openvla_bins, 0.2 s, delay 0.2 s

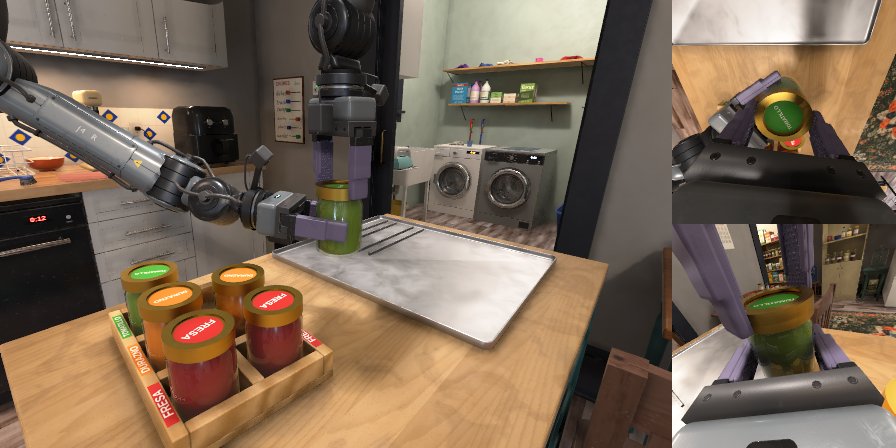R 11 -1 530, 98 16 -13, -18 29 -94, 73. L 6 -57 514, -1 95 30, 60 24 -76, 72. Base. Camera 330, 1 -95 -30

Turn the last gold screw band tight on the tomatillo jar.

128 128 128 128 128 128 162 128 128 128 128 147 135 164 128 128 128
